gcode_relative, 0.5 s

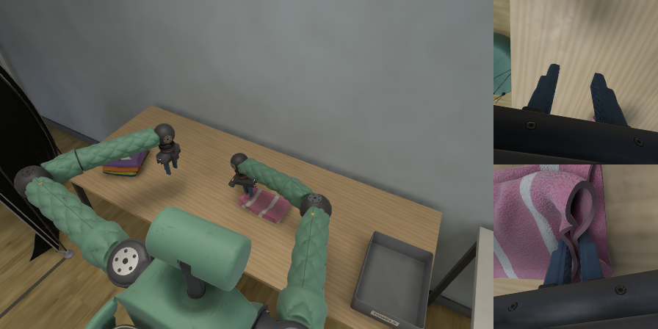R 799 268 29, 0 -28 -96, -1 96 -28, 11. L 590 569 241, 0 0 -100, 100 1 0, 38. Base. Camera -189 -260 1332, 63 35 -70, 49 -87 1

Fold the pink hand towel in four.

T1 G91 G1 X0.1 Y3.7 Z-0.8 A-0.1 B-0.4 C0.0 S28.1
T2 G91 G1 X-0.1 Y-0.3 Z0.2
